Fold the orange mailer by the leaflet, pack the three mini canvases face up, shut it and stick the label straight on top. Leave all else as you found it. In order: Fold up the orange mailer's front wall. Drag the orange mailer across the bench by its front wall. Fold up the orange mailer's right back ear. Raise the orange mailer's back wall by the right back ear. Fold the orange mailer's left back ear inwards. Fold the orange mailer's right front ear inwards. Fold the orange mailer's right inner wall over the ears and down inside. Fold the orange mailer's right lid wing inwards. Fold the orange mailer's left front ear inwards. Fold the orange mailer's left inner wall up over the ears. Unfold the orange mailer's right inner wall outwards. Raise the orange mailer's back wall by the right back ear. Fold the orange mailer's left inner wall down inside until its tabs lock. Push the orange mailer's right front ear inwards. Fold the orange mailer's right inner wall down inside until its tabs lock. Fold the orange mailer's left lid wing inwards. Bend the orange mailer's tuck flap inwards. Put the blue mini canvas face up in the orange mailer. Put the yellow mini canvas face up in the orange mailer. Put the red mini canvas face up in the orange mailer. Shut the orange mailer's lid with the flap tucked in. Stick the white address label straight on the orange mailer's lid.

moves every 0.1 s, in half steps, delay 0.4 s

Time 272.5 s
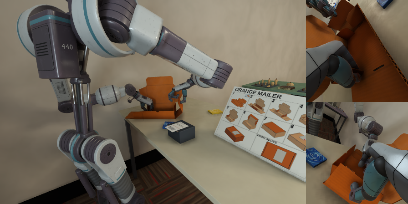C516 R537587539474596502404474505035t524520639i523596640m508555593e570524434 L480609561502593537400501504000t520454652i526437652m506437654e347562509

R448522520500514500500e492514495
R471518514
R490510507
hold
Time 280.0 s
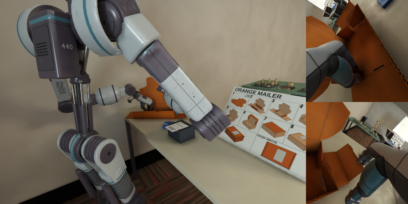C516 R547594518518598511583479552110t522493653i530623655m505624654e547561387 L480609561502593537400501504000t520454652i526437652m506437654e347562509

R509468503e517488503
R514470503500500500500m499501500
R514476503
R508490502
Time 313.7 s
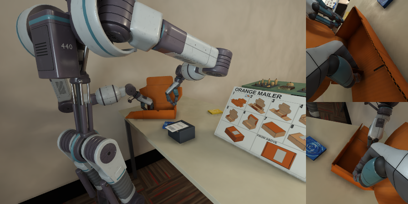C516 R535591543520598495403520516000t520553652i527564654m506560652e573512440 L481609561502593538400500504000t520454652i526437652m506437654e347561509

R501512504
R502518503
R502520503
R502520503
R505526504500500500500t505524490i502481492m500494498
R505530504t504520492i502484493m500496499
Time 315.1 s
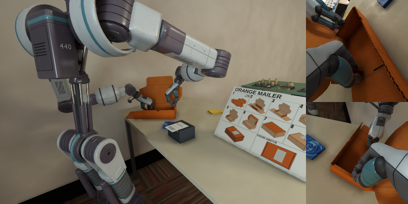C516 R534593544520598496403520516000t522551652i530562654m507556649e572513440 L481609561502593538400501504000t520454652i526437652m506437654e347561509

R509482503t500504500 L502526513
R508474502t500503500i499498499
R510478493499510503500t500498500i499503500m499508502 L497528507
R514496481499522503500t499488501i500512501m499512502 L496530505
R521504477501530504500t500482501i500517501m500517502 L496534505
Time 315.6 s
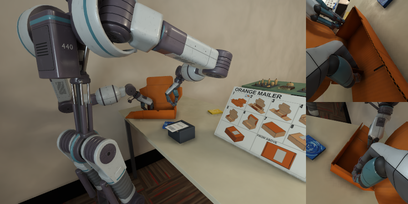C516 R535592543520598496403520516000t522551652i530563654m506559652e573513440 L481609562502592538400501504000t520454652i526437652m506437654e347562509

R522504479501528504500t500484501i500516500m500518500 L496538505
R515506486499518503500m500513500 L496540505
Re505496490
R501510504
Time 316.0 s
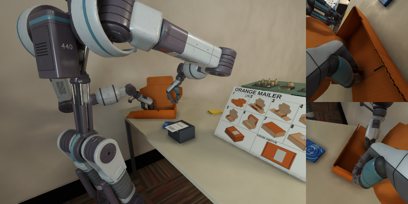C516 R537587541518598495405519526004t521545653i530571655m506568654e576511436 L481609562503592539400501504000t520453652i526436653m506437654e347562509

L496542505
hold
hold
R499516503499500503500 L494540506
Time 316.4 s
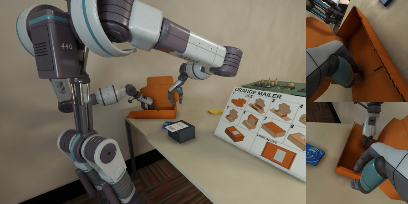C516 R539587538516598493409518536031t521533653i530583654m506584654e578511429 L481609562503592539400501504000t520454652i526437652m506437654e347561509

R496524505
R498526504
R501518504
hold
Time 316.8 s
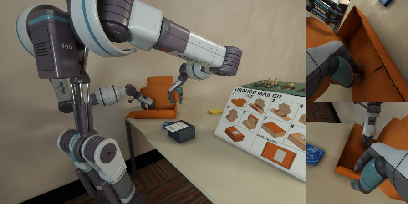C516 R539587538516598493408518536031t521532653i530583654m506584655e578511429 L481609562503592539400501504000t520454652i526437652m506437654e347562509

L496538505
hold
hold
R502510506
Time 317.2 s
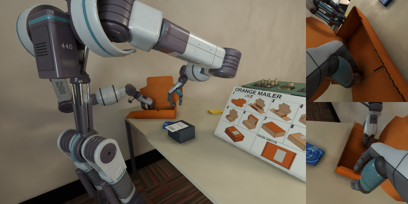C516 R538590538515599493408517536031t521532653i530583654m506583654e578512429 L481609562503592539400501504000t520454652i526437652m506437654e347562509

R502516506
R502520503m500502501
R505524504
R507528503m500505503
R507532503m500506504
R508536502m499508505
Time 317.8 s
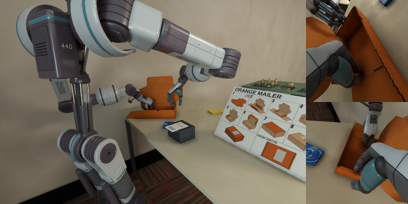C516 R538591538515599494408516536030t521532653i530583654m506582653e577513430 L481609562503592539400501504000t520454652i526437652m506437654e347562509

R510542501m499509506
R512544500m499511507 L497538507
R512548500m499514509
R514548500m499516510
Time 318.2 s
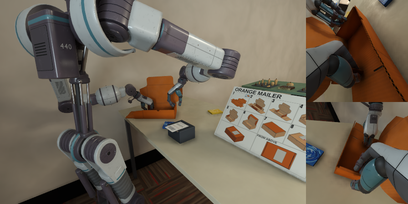C516 R537592539514599495408515536029t521532653i530583654m506579651e577514430 L481609562503592539400502504000t520453652i526436652m506437654e347561509

R516550499m498519512
R518550498m498522513
R518552498m498524513
Rm498527514
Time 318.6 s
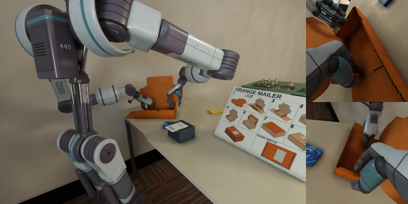C516 R537593539514599496408514536027t521532653i530583654m506575648e576515430 L481609562503592539400502504000t520453652i526436653m506437654e348561509

Rm498529514
Rm498530514
Rm497531514
Rm497532514 L497536507
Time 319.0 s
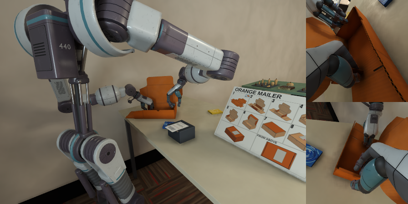C516 R536593539514599496408514536026t521532653i530583654m506573647e576515430 L481609562504592539400502504000t520453652i525436653m506437654e348561509

R519546497m497533513
R519538497m497534513
R518526498m497534513
R513512498m498533512
R510502501m498530510
R504492502m498529508
R499482503499506503500
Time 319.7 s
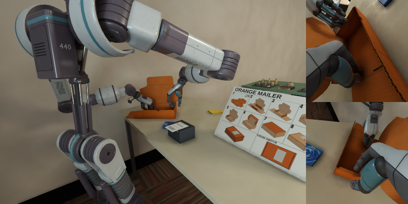C516 R537592539514599496408514536028t521532653i530583654m506577649e577515429 L481609562504592539400502504000t520453652i525436653m506437654e347562509

R500472500507516510500m500507501
R512466492514524517500m501483497
R520476482514526522500m502479496e518494426 L496536505
R525486476514526522500m501483495e517498420 L496538505
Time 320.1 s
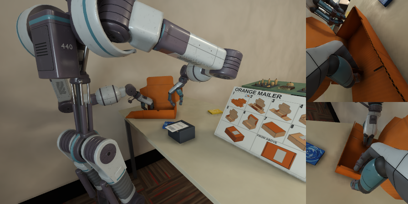C516 R539589537515599494408516537037t521532653i530583654m505595659e578513428 L481609562503592539400501504000t520454652i526437652m506437654e347562509

R530492476514526522500 L496540505
R529502471514526522500m500496498 L496542505
R532502472516528521500 L494544506
R534504471516528521500
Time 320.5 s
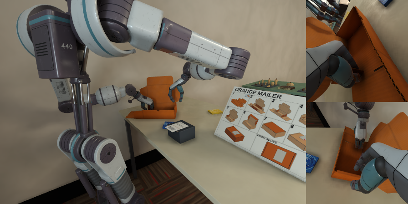C516 R540582536505600501413503550036t521532653i530584654m505593658e581512418 L481609562503592539400501504000t520453652i526436652m506437654e347562509

R532504472517526522500
R529506474517526522500
R525506476516526521500
R521506481516526521500
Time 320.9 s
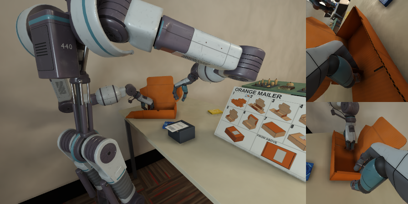C516 R545578531492599513425485565032t521532653i530584654m506584655e584512400 L481609562503592539400502504000t521454652i526437652m506437654e347561509

R517506486516526521500
R513510491511522517500
R507510500507512510500
L494542506
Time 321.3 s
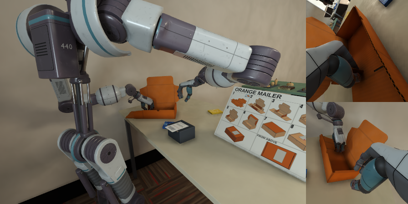C516 R550577525482594528442467575031t521532653i530584654m506584655e583513384 L481609562503592539400502504000t520454652i526437652m506437654e347561509

hold
R501508504
Rt505502500i500506501m500501500
Rt535518497i502528501m500515504
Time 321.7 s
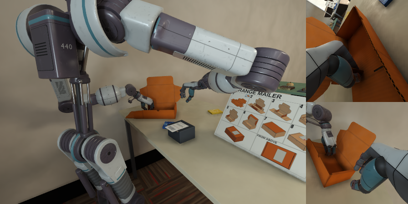C516 R553576523477589539457455578031t521532653i530584654m506584655e581515375 L481609562503592539400502504000t520454652i526437652m506437654e347561509

Rt558541482i505564489m500552503
Rt558563462i506574475m500586485
Rt526572447i505558469m501582471
Rt493560453i503531476m501548474
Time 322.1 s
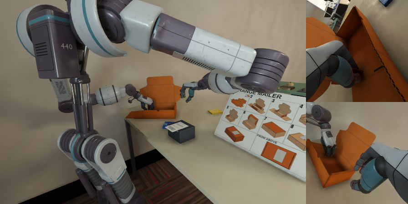C516 R552576523476589539457454578032t522532653i530585655m506584655e581516375 L481609562503592539400502504000t520454652i526437652m506437654e347561509

Rt485534473i502514487m501517486
Rt490511491i501504497m500502498
Rt496496507i502493507m500476515
Rt492485517i502476520m500408520
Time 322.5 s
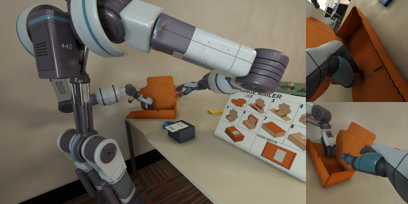C516 R552577523476589539458454578051t591593619i536662635m506667645e581516375 L481609562503592539400502504000t520454652i526437652m506437654e347561509

Rt481478521i503471521m501372475
Rt473477517i502477515m501399432
Rt478484510m501456435
Rt488495500i500490505
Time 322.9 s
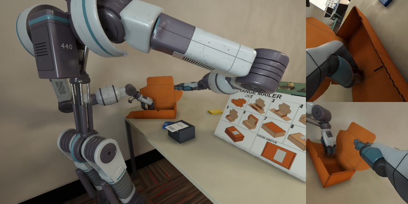C516 R552577523476589539457454578030t576625594i538673625m506678637e581516375 L481609562503592539400502504000t520454652i526437652m506437654e347561509

Rt496497499m500500492
Rt499497500m500501494
R509514513504506502500m500501495
R520528530513518506500t499498501e482534495 L494540506
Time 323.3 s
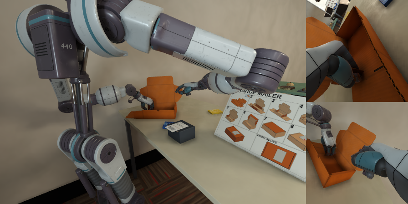C516 R552577523476589539457454578000t549600617i540644646m507549591e581516375 L481609562503592539400502504000t520454652i526437652m506437654e347561509

R535546549522528507500e464568500
R551556567526532507500e442602514
R561560579523530506500
R563560588520528506500
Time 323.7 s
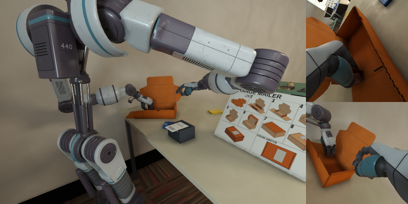C516 R553577524477588540459453578000t545597617i540637649m507550581e581517374 L481609562503592539400502504000t520454652i526437652m506437654e347561509

R548550591517522503500
R519538588e456558575
R500520577e483522569 L494538506
R486510559e494506549
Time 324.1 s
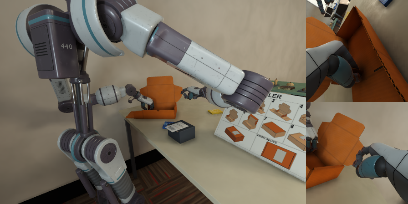C516 R562586536481579558477439576000t544596617i540636649m507550580e571534378 L481609562503592539400502504000t520454652i526437652m506437654e347561509

R486508526499496498500e496504524
R491510489500484500500
R497510466500482500500
R494508461500488500500
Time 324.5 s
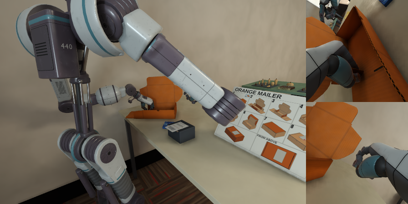C516 R567593553485574565485433573000t544596617i540636649m507550580e561548392 L481609562503592539400501504000t520454652i526437652m506437654e347561509

R490504466e508492464
R484506468
R478508469
R472510468i501500500
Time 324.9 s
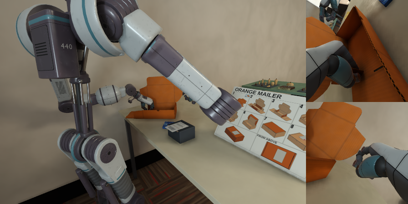C516 R565594553480574564479433571000t544596617i540636649m507550580e559549394 L481609562503592539400501504000t520454652i526437652m506437654e347561509

R464510471i502500500
R458508480
R455508489i503500500
R454508492
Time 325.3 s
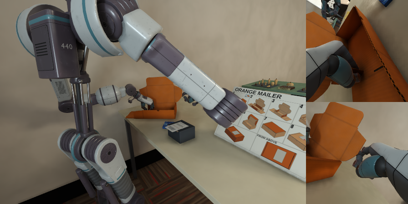C516 R562594545480574564478433571000t544596617i539636650m507550580e560548386 L481609562503592539400501504000t520454652i526437652m506437654e347561509

R457504500e505494490
R456500510i502500500
R458498520
R459496529
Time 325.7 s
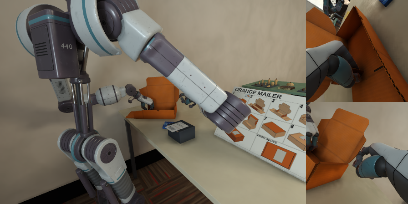C516 R554594539479574564478433571000t544596617i539636650m507550580e559549379 L481609562503592539400501504000t520454652i526437652m506437654e347561509

R465496535i503502499
R470500539
R479504540i502503499
R482506543i501503499
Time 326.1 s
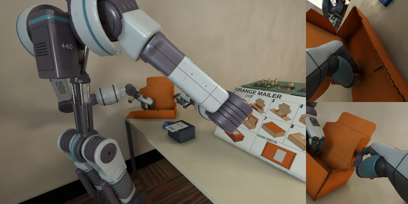C516 R545594540480574564478433571000t544596617i540635650m507550580e559548379 L481609562503592539400501504000t520454652i526437652m506437654e347561509

R490506535
hold
Ri500502499
Ri499502499
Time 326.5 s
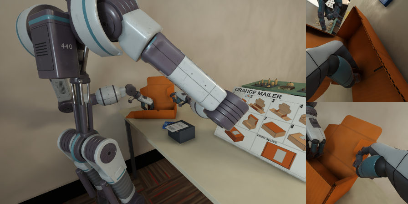C516 R539593546479574564478433571000t544596617i541635650m507550580e560549385 L481609562503592539400501504000t520454652i526436652m506437654e347561509

hold
hold
Ri498501499
hold
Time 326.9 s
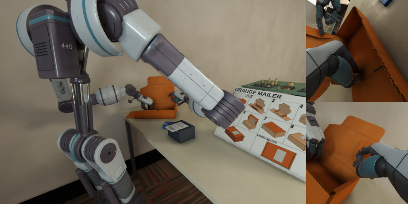C516 R537593550479574564477433571000t544596617i542636650m507550580e559550388 L481609562503592539400501504000t520453652i526436652m506437654e347561509

Ri498501500
Ri498500500
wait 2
Ri498500501
hold
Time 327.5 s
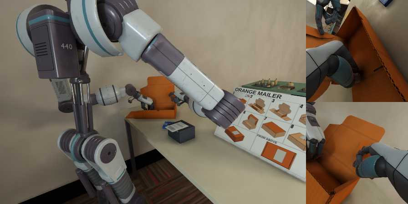C516 R537593550479574564477433570000t544596617i541637649m507550580e559549388 L481609562503592539400501504000t520453652i526436652m506437654e347561509

hold
hold
R503506483
R508506457i499501499e508486454
R516504430
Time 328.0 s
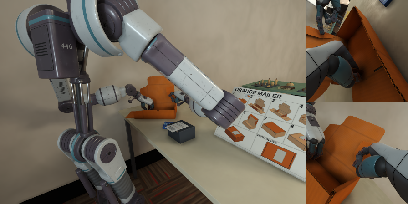C516 R537593550479574564477433570000t544596617i540636650m507550580e559549388 L481609562503592539400502504000t520453652i526436652m506437654e347561509

R526496419498500501500
R540488414492498498500i501500500
R549472422485496495500
R549452439478494493500e583378462
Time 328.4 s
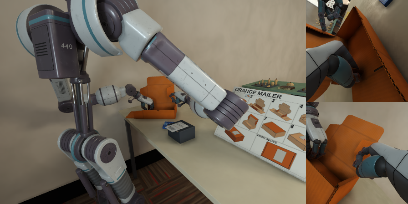C516 R538593544480574564477433571000t544596617i539636650m507550580e560548384 L481609562503592539400502504000t520453652i526436652m506437654e347561509

R538444451471490493500e584366483
R527444465467490490500e575372501
R522454476467492490500e554400510
R514474488478494493500
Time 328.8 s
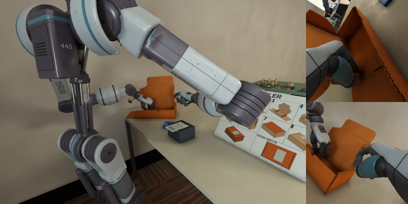C516 R546588526481579559475438574000t544596617i540636649m507550580e566538368 L481609562503592539400502504000t520454652i526436652m506437654e347561509

hold
hold
R503502505498500501500
hold
